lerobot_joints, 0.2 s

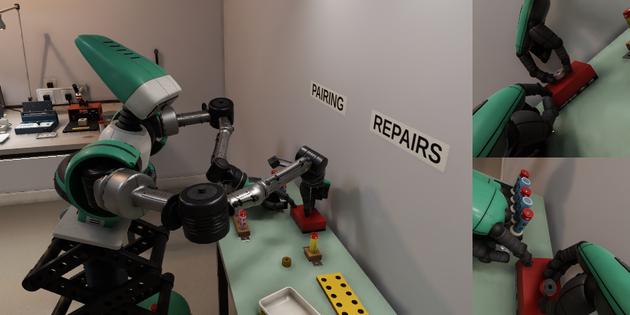R joints 112 41 -90 84 108 -60 -27, 623 -94 851, -1 -3 -100, 41 91 -3, 26, tips 13 25 125, 24 66 125, 7 68 125, -10 43 56, -22 41 51. L joints 114 21 -107 120 27 -88 107, 533 -43 815, 41 -3 -91, -91 3 -41, 0, tips 33 -78 95, 29 -110 121, 5 -40 64, -10 -38 59, -22 -38 54. Torso joints 116. Base. Camera 368 -998 1402, 5 92 -39, 100 -5 -1
{"right_j1.pos": 111.6, "right_j2.pos": 41.0, "right_j3.pos": -90.1, "right_j4.pos": 83.7, "right_j5.pos": 107.7, "right_j6.pos": -60.4, "right_j7.pos": -27.0, "right_grip.pos": 28, "right_thumb_x.pos": 13.0, "right_thumb_y.pos": 25.3, "right_thumb_z.pos": 124.6, "right_index_x.pos": 23.8, "right_index_y.pos": 65.8, "right_index_z.pos": 124.8, "right_middle_x.pos": 6.6, "right_middle_y.pos": 67.5, "right_middle_z.pos": 125.3, "right_ring_x.pos": -10.0, "right_ring_y.pos": 42.8, "right_ring_z.pos": 56.4, "right_little_x.pos": -21.9, "right_little_y.pos": 41.3, "right_little_z.pos": 51.4, "left_j1.pos": 113.9, "left_j2.pos": 20.9, "left_j3.pos": -106.5, "left_j4.pos": 120.1, "left_j5.pos": 27.2, "left_j6.pos": -87.7, "left_j7.pos": 107.1, "left_grip.pos": 0, "left_thumb_x.pos": 33.1, "left_thumb_y.pos": -77.6, "left_thumb_z.pos": 94.6, "left_index_x.pos": 28.6, "left_index_y.pos": -110.1, "left_index_z.pos": 121.3, "left_middle_x.pos": 5.3, "left_middle_y.pos": -40.0, "left_middle_z.pos": 64.0, "left_ring_x.pos": -10.0, "left_ring_y.pos": -37.5, "left_ring_z.pos": 58.5, "left_little_x.pos": -22.2, "left_little_y.pos": -37.9, "left_little_z.pos": 54.2, "t1.pos": 116.1, "forward.pos": 0.0, "left.pos": 0.0, "turn_left.pos": 0.0}

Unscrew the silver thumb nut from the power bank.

{"right_j1.pos": 116.3, "right_j2.pos": 43.7, "right_j3.pos": -96.0, "right_j4.pos": 93.5, "right_j5.pos": 90.9, "right_j6.pos": -54.0, "right_j7.pos": 8.1, "right_grip.pos": 31, "right_thumb_x.pos": 15.0, "right_thumb_y.pos": 24.3, "right_thumb_z.pos": 124.6, "right_index_x.pos": 23.8, "right_index_y.pos": 68.8, "right_index_z.pos": 124.7, "right_middle_x.pos": 6.6, "right_middle_y.pos": 69.8, "right_middle_z.pos": 125.3, "right_ring_x.pos": -10.0, "right_ring_y.pos": 40.8, "right_ring_z.pos": 63.4, "right_little_x.pos": -20.9, "right_little_y.pos": 39.3, "right_little_z.pos": 57.4, "left_j1.pos": 113.6, "left_j2.pos": 20.9, "left_j3.pos": -106.5, "left_j4.pos": 119.4, "left_j5.pos": 28.6, "left_j6.pos": -87.0, "left_j7.pos": 106.3, "left_grip.pos": 0, "left_thumb_x.pos": 33.1, "left_thumb_y.pos": -77.5, "left_thumb_z.pos": 94.6, "left_index_x.pos": 27.7, "left_index_y.pos": -99.9, "left_index_z.pos": 124.8, "left_middle_x.pos": 5.3, "left_middle_y.pos": -40.7, "left_middle_z.pos": 63.8, "left_ring_x.pos": -9.9, "left_ring_y.pos": -37.3, "left_ring_z.pos": 58.7, "left_little_x.pos": -22.0, "left_little_y.pos": -37.9, "left_little_z.pos": 54.2, "t1.pos": 115.8, "forward.pos": 0.0, "left.pos": 0.0, "turn_left.pos": 0.0}
